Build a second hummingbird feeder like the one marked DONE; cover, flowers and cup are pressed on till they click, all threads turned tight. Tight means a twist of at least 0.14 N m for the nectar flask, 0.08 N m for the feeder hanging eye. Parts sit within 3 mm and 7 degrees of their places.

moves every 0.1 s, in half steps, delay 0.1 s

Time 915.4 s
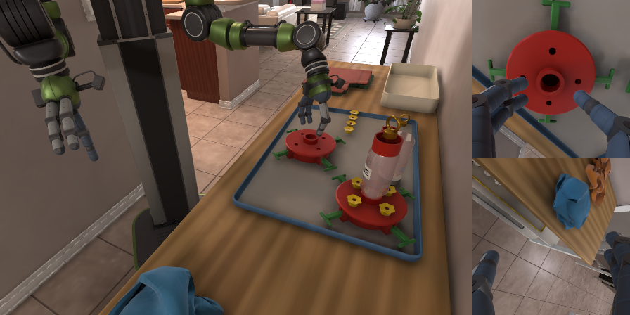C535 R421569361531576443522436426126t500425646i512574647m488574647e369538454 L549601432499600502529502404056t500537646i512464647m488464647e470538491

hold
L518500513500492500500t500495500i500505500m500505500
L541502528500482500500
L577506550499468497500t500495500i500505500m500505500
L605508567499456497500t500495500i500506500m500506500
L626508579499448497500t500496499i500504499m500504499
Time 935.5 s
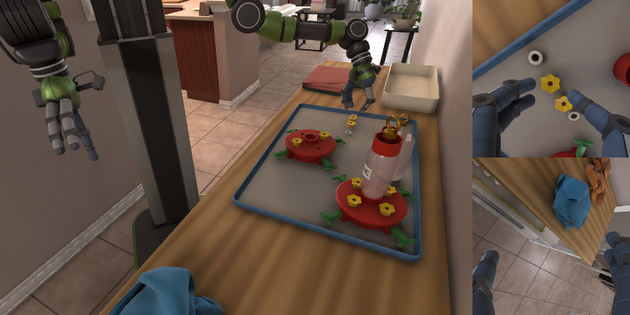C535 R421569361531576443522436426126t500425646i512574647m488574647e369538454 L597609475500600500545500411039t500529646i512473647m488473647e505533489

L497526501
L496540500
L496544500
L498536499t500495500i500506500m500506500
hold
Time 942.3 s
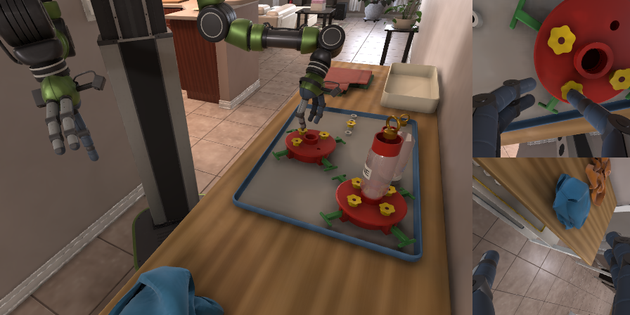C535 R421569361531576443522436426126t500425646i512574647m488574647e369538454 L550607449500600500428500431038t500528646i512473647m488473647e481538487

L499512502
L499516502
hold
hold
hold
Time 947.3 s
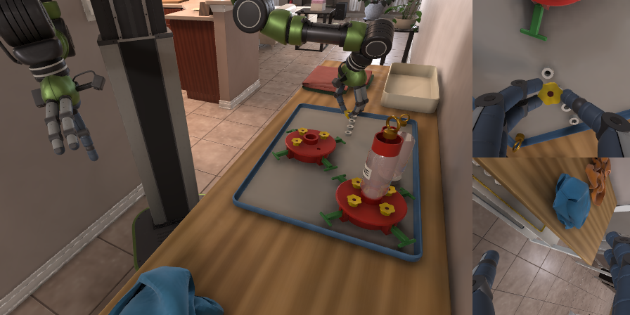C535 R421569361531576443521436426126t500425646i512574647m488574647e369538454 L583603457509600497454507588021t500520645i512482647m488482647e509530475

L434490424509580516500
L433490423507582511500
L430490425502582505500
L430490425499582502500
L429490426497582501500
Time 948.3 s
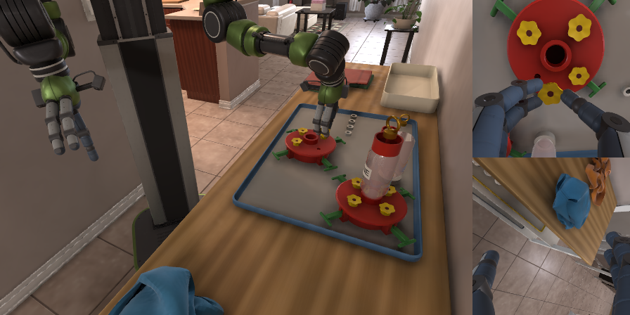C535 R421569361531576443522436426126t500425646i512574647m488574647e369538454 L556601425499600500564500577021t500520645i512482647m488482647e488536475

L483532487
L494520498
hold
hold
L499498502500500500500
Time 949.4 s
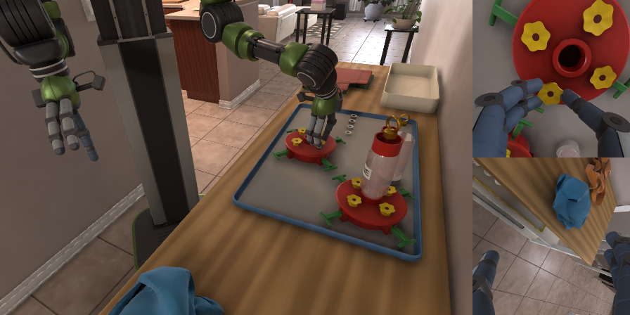C535 R421569361531576443522436426126t500425646i512574647m488574647e369538454 L553608422499600497573503569021t500520645i512482647m488482647e486536476

L499510502
L500506500t500495499i500505499m500505498
L500504500t500499500i500501500m500501500
Lt500501500i500499500m500499500
Lt500502500i500497500m500497500
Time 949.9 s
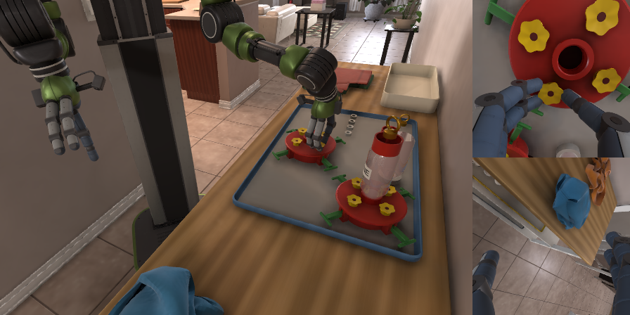C535 R421569361531576443522436426126t500425646i512574647m488574647e369538454 L553610422499600497572503569023t500521646i512481647m488482647e486536476

Lt500503500i500496500m500496500
Lt500505500i500494500m500493500
Lt500506500i500494500m500492500
Li500496499m500495499
Lt500502500
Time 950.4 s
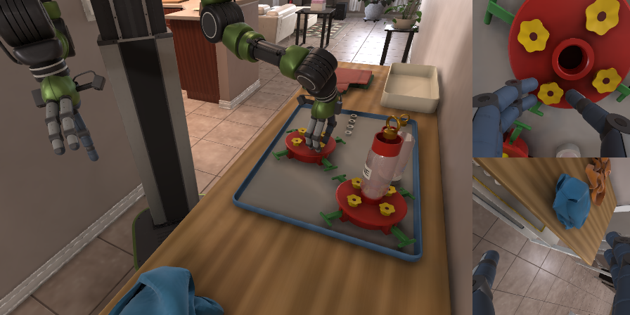C535 R421569361531576443522436426126t500425646i512574647m488574647e369538454 L553610422499600497572503569036t500527646i512474647m488474647e486536476

hold
L497492501503500499500
L497482501505500498500
L491474495506500496500
L483472487
L474480479
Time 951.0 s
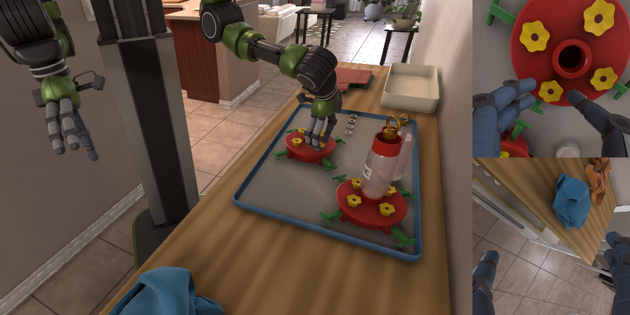C535 R421569361531576443522436426126t500425646i512574647m488574647e369538454 L553608422500600499573501569038t500528646i512473646m488473647e486536475

L465492474
L470502478
L482510487
L493514495
L498516499
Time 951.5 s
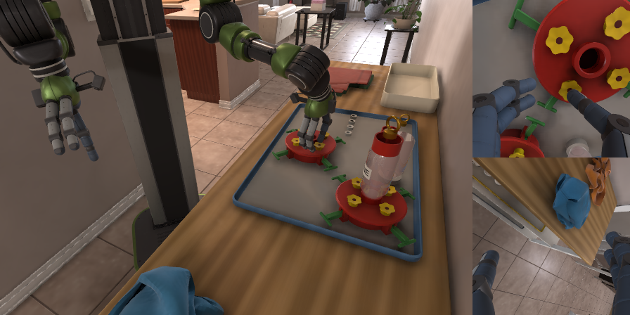C535 R421569361531576443522436426126t500425646i512574647m488574647e369538454 L548606417501600500573500569038t500528646i512473646m488473647e485536474

L500514500
L497514501
L497516501499500502500
hold
hold
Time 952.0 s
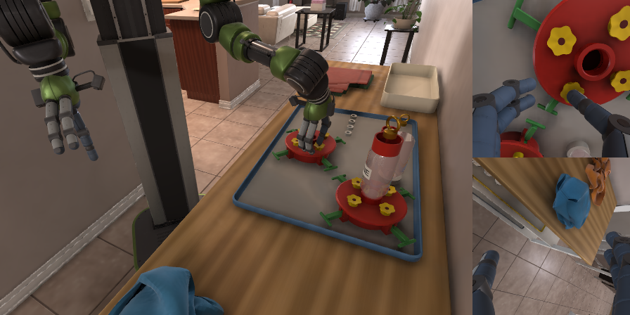C535 R421569361532576443521436426126t500425646i512574647m488574647e369538454 L547608417501600500572499569038t500528645i512473646m488473647e485536474

hold
L502488501
L510464497497502503500t500505501i500495500m500495500
L544434485497508503500t500515500i500486500m500487500
L580416470499514502500t500518500i500482500m500483500
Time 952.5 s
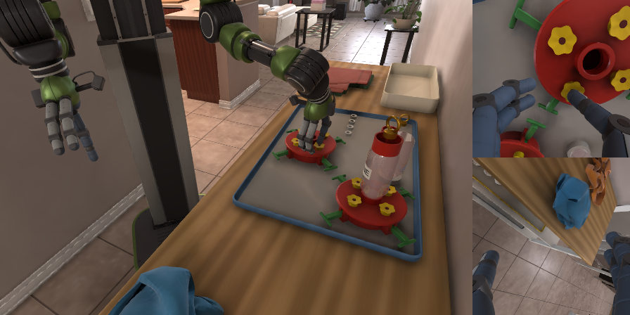C535 R421569361531576443521436426126t500425646i512574647m488574647e369538454 L548606416501600500572499569040t500529646i512473646m488472647e485536473

L614418457500520500500t500513500i500486500m500486500
L632430449500522500500
L642440446500524500500
L643444443500526500500
L638450445499526497500
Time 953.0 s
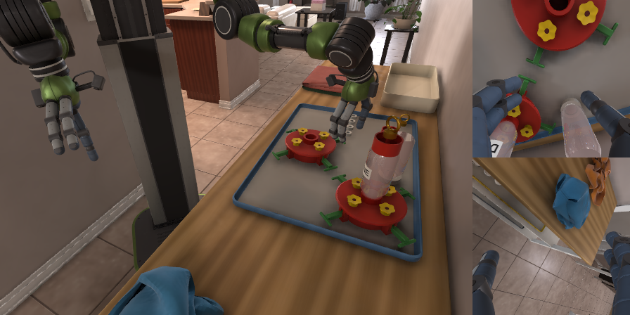C535 R421569361531576443521436426126t500425646i512574647m488574647e369538454 L570591408499600500581500559073t500546646i512456647m488456647e499531462

L625460451499524497500
L592484466499518497500
L555506480
L522514493
L505510498
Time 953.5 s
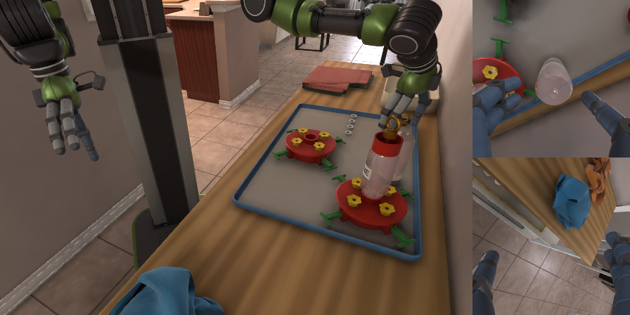C535 R421569361531576443522436426126t500425646i512574647m488574647e369538454 L594586398499600500589500546074t500546646i512455646m488455647e516518449

hold
hold
L497498501
hold
L497506501
L497524501
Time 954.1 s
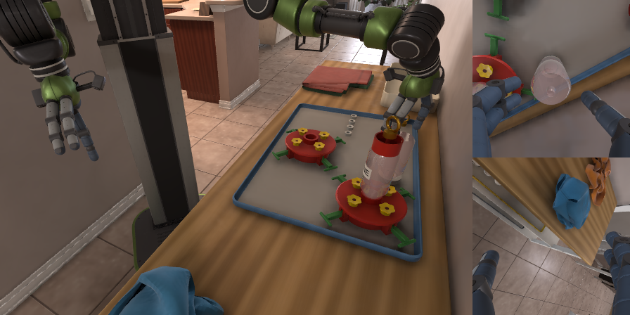C535 R421569361531576443522436426126t500425646i512574647m488574647e369538454 L595587398500600500589500546074t500546646i512455646m488455647e517517449

L497546501
L497566501
L497570501
L497560501
L497540501t500496500i500505500m500505500
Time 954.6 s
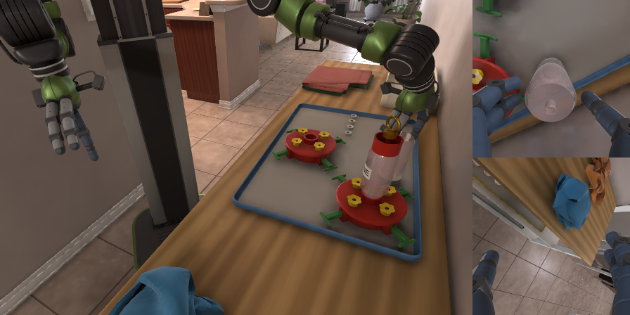C535 R421569361531576443522436426126t500425646i512574647m488574647e369538454 L595597398500600500589500546074t500546646i512455646m488455647e520515446

L497520501
Lt500496500i500505500m500505500
Lt500495500i500505500m500505500
Lt500495500i500505500m500505500
Lt500495500i500505500m500505500
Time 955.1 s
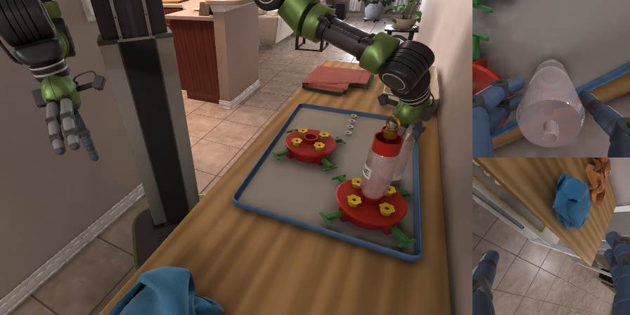C535 R421569361531576443522436426126t500425646i512574647m488574647e369538454 L595603397500600500589500546064t500541646i512461647m488460647e522512444

Lt500495500i500505500m500505500
Lt500495500i500505500m500505500
Lt500495500i500505500m500505500
Lt500499500i500501500m500501500
Lt500492498i500505499m500505499
Lt500485496i500510498m500510498
Lt500481495i500514497m500514497
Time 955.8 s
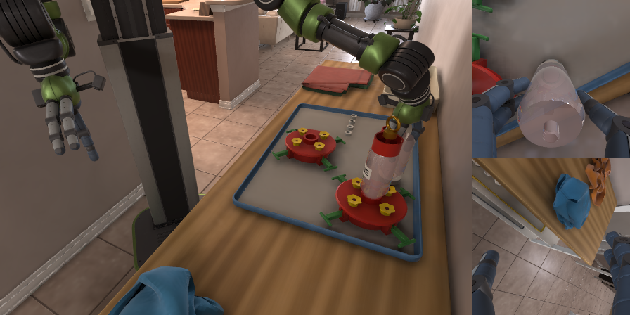C535 R421569361531576443522436426126t500425646i512574647m488574647e369538454 L595603398500600500589500546052t500535646i512466647m488466647e522512444

hold
Li500516497m500516497
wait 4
L497496503
hold
hold
hold
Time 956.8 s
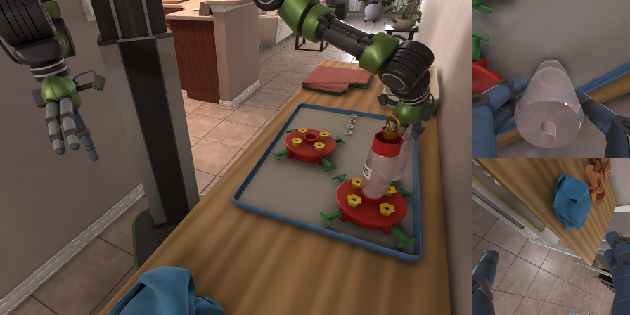C535 R421569361531576443522436426126t500425646i512574647m488574647e369538454 L595603398500600500589500546050t500533645i512467647m488467647e522512444

L497470501
L495442502
L482402508500498500500
L459378517500494500500
L421378522500490500500
L386400519500488500500
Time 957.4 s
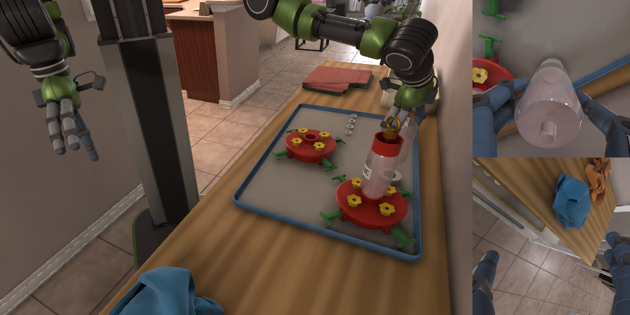C535 R421569361531576443522436426126t500425646i512574647m488574647e369538454 L593590399500600500588500547050t500533645i512467647m488467647e516519450

L358434496
L347460470501494503500
L346482444501498503500
L346494432501502503500
L350500422
